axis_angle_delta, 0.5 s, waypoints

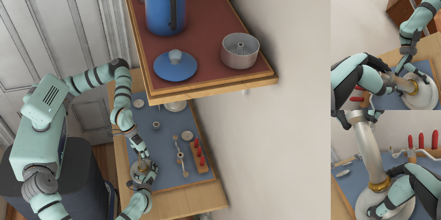R 474 -83 35, -41 76 -50, 86 51 7, 81, tips 13 -7 102, 20 89 104, 5 90 106. L 470 -82 168, 0 1 -100, -71 70 1, 26, tips 13 -21 104, 20 -58 105, 5 -59 105. Base. Camera 571 -737 1273, 1 63 -78, 100 -5 -3

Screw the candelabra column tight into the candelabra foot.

right position: 0.0 0.0 -0.2; rotation: -0.43 0.81 0.39 0.2; gripper: 8.0; thumb: -0.4 0.2 0.0; index: 0.0 -0.1 0.1; middle: -0.1 -0.3 0.0
left position: 0.1 0.0 0.0; rotation: 0.00 0.01 -1.00 61.0; gripper: 1.1; thumb: 0.0 -0.9 -0.2; index: -0.1 0.5 -0.1; middle: 0.0 0.4 -0.1
base: 0.0 0.0 0.0
